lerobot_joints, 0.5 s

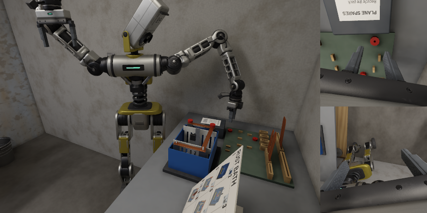R joints -9 138 49 91 -37 112 -141, 313 -255 564, 0 0 -100, 0 -100 0, 110. L joints 30 124 -92 109 -64 32 22, 102 576 107, 0 0 -100, -80 60 0, 42. Torso joints 471. Base. Camera 1059 177 601, -92 -4 -39, -3 100 -2
{"right_j1.pos": -9.4, "right_j2.pos": 138.3, "right_j3.pos": 48.9, "right_j4.pos": 91.4, "right_j5.pos": -36.6, "right_j6.pos": 111.5, "right_j7.pos": -141.4, "right_grip.pos": 100, "left_j1.pos": 29.8, "left_j2.pos": 124.3, "left_j3.pos": -91.7, "left_j4.pos": 108.5, "left_j5.pos": -63.9, "left_j6.pos": 31.9, "left_j7.pos": 22.4, "left_grip.pos": 38, "t1.pos": 471.2, "forward.pos": 0.0, "left.pos": 0.0, "turn_left.pos": 0.0}

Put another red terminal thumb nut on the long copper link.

{"right_j1.pos": -9.4, "right_j2.pos": 138.4, "right_j3.pos": 48.9, "right_j4.pos": 91.4, "right_j5.pos": -36.6, "right_j6.pos": 111.5, "right_j7.pos": -141.4, "right_grip.pos": 100, "left_j1.pos": 28.6, "left_j2.pos": 117.0, "left_j3.pos": -95.3, "left_j4.pos": 104.0, "left_j5.pos": -65.2, "left_j6.pos": 26.3, "left_j7.pos": 23.1, "left_grip.pos": 38, "t1.pos": 471.2, "forward.pos": 0.0, "left.pos": 0.0, "turn_left.pos": 0.0}
